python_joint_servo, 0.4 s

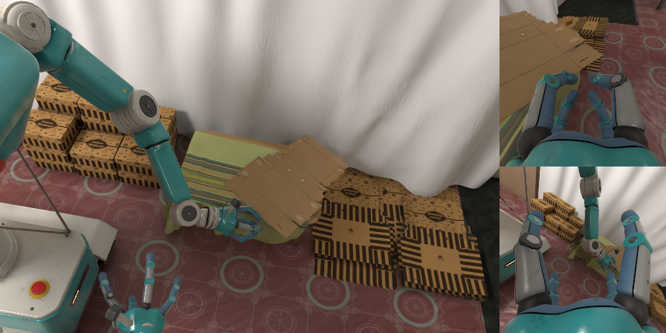R joints 43 23 -10 90 105 -88 32, 456 -71 446, -32 94 -15, 90 25 -35, 126, tips 0 -73 123, 72 0 123, 0 72 123, -72 0 123. L joints 60 26 -72 53 145 56 76, 661 246 202, 89 24 -40, 45 -62 64, 27, tips 0 21 123, 19 0 123, 0 -19 123, -19 0 123. Torso joints 19. Camera 661 -401 1263, -4 63 -78, 99 15 7
right.servo_j([0.758, 0.401, -0.182, 1.565, 1.826, -1.543, 0.553])
right.gripper.move(0.126)
right.move_thumb(0.000, -0.073, 0.123)
right.move_index(0.072, 0.000, 0.123)
right.move_middle(0.000, 0.072, 0.123)
right.move_ring(-0.072, 0.000, 0.123)
left.servo_j([1.044, 0.451, -1.262, 0.929, 2.534, 0.981, 1.332])
left.gripper.move(0.027)
left.move_thumb(0.000, 0.021, 0.123)
left.move_index(0.019, 0.000, 0.123)
left.move_middle(0.000, -0.019, 0.123)
left.move_ring(-0.019, 0.000, 0.123)
torso.move(0.019)

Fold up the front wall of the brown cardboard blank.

right.servo_j([0.758, 0.401, -0.182, 1.563, 1.826, -1.543, 0.552])
left.servo_j([1.055, 0.326, -1.203, 0.735, 2.492, 0.992, 1.392])
left.gripper.move(0.028)
left.move_thumb(0.000, 0.022, 0.123)
left.move_index(0.021, 0.000, 0.123)
left.move_middle(0.000, -0.021, 0.123)
left.move_ring(-0.021, 0.000, 0.123)
